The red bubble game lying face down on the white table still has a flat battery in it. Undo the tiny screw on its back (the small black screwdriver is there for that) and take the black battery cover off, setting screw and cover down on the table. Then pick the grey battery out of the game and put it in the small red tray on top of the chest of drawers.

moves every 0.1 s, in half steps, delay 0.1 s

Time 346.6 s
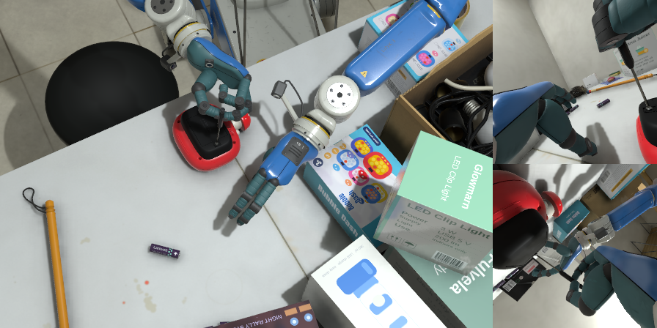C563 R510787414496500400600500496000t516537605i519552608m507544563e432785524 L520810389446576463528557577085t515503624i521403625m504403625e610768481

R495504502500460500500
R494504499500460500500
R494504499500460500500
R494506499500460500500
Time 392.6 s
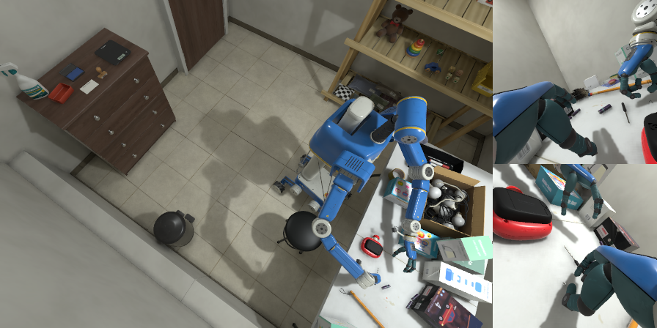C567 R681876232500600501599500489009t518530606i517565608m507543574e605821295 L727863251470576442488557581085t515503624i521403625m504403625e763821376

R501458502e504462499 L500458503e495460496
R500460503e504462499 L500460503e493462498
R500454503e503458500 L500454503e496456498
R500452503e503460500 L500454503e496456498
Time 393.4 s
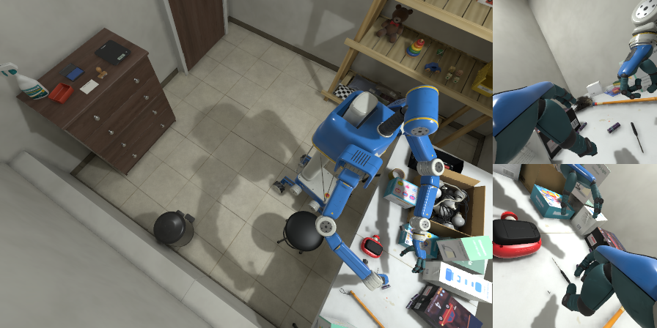C567 R681858232500600501599500488009t518530606i517565608m507543574e605803295 L727845251470576442488557581085t515503624i521403625m504403625e763803376

R500472503e506470501 L500472503e489474498
hold
hold
hold
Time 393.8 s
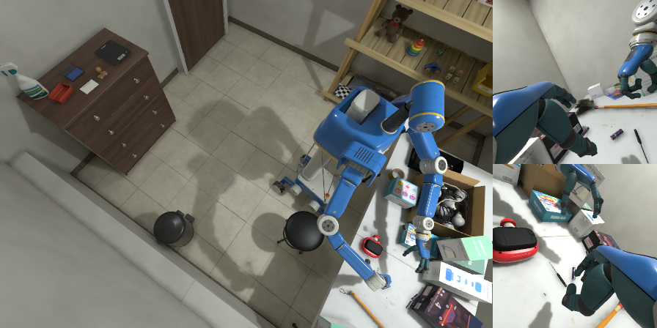C567 R681853232500600501599500488009t518530606i517565608m507543574e605797295 L727840251470576442488557581085t515503624i521403625m504403625e762798376

hold
hold
hold
Rt500497504i499505503m499501503
Rt500481514i498524508m499507517
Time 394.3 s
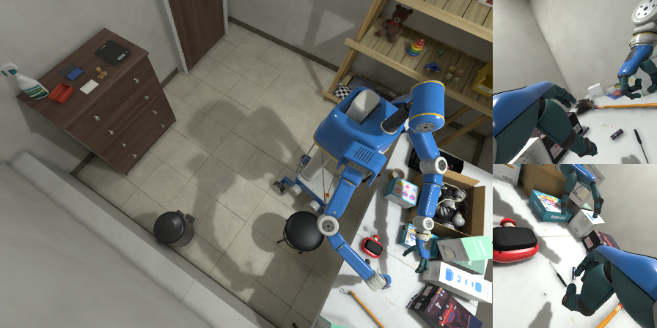C567 R681853232500600501599500488009t518530606i517565608m507543574e605797295 L727840251470576442488557581085t515503624i521403625m504403625e762798376

Rt499457513i501547505m497537538
Rt498443498i503553497m497569535
Rt497456489i505537492m499579514
Rt496474485i504520491
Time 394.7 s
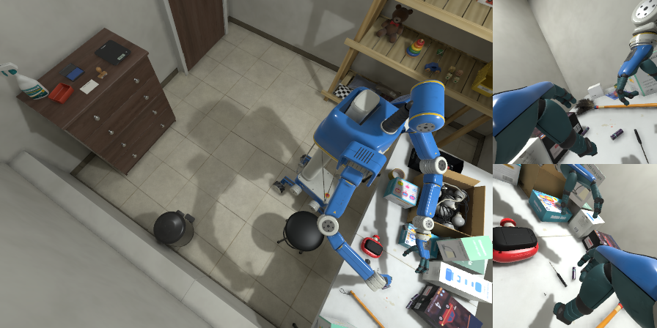C567 R681853232500600501599500488088t517490621i517609615m503576613e605797295 L727840251470576442488557581085t515503624i521403625m504403625e762798376

Rt499491492i502508496
Rt500496496i501504498
R501496504
R509496521492504503500m500500499 L502494513505500496500
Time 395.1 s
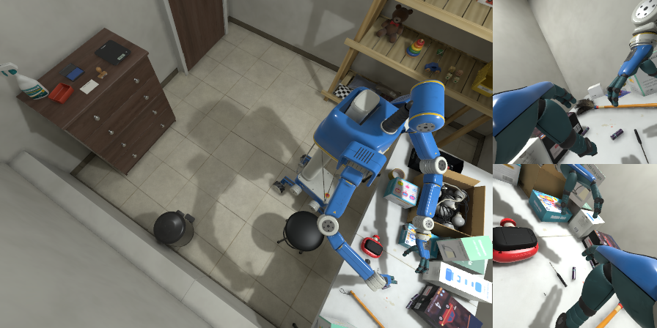C567 R681853232500600501599500488096t515464607i521630607m504630609e605797295 L727840251470576442488557581085t515503624i521403625m504403625e762798376

R518498544482510506500 L509494526514502492500
R525500566474514509500 L516492541522502489500
R532500581470516510500 L520494550528502487500
R538500589467518510500 L523496553531502484500
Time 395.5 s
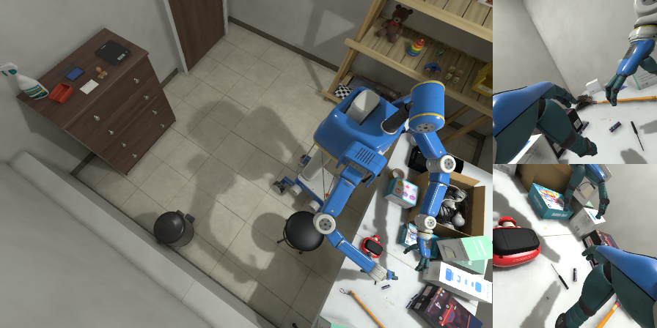C567 R683854239496599491598503483096t515464606i521630607m504630608e599795298 L728840255474582449491551586085t515503624i521403625m504403625e768788375

R539502588467518510500 L524496552531502484500
R538502587467518510500 L521496544526502485500
R537502585466518511500 L517496535522500489500
R537502582466518511500 L509496521512500493500
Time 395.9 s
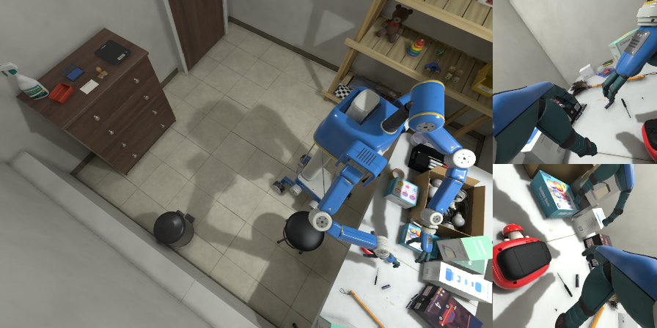C567 R691854255486594470595505470096t515464606i521630607m504630608e596798302 L733840265482592466497534594085t515503624i521403625m504403625e772766372

R539502584466520511500 L503496510
R539502581467520513500 L501498504
R538506579467518513500
R530522563470516510500
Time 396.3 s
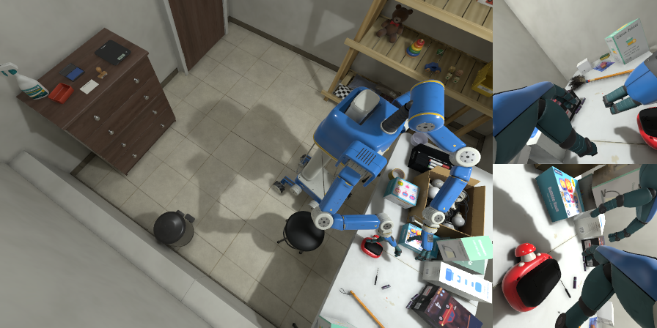C567 R698855272473584452590504456096t515464606i521630607m504630608e606815307 L735840268485595471498529596085t515503624i521403625m504403625e771760371

R519542545476512508500
R508554524482508506500
R502554509488506504500
R500538503
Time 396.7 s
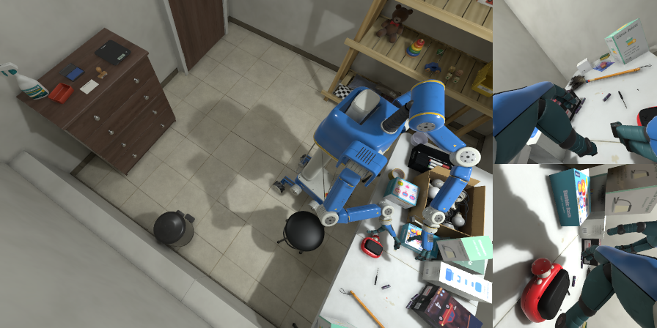C567 R702863281464573442585501448096t515464606i521630607m504630608e616826313 L735840268485595471498529596085t515503624i521403625m504403625e771760371

hold
R500500503498500501500
hold
hold
